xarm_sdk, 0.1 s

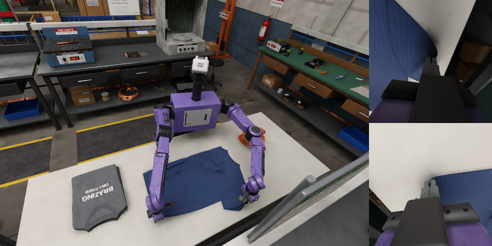R 636 -355 857, 0 0 -100, -98 -20 0, 4. L 654 174 875, 0 0 -100, 98 20 0, 2. Base. Camera 1011 -362 1909, -71 22 -67, 23 97 7
right.set_servo_cartesian([636.2, -355.1, 857.1, 179.9, 0.2, -78.2])
right.set_gripper_position(39)
left.set_servo_cartesian([653.6, 174.3, 875.4, 180.0, 0.0, 101.6])
left.set_gripper_position(17)
base.move(0.0, 0.0, 0.0)

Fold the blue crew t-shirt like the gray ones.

right.set_servo_cartesian([635.4, -355.5, 857.8, 180.4, 0.3, -78.2])
right.set_gripper_position(0)
left.set_servo_cartesian([651.0, 173.2, 879.2, 180.0, 0.0, 101.6])
left.set_gripper_position(0)
base.move(-0.1, 0.0, 0.0)
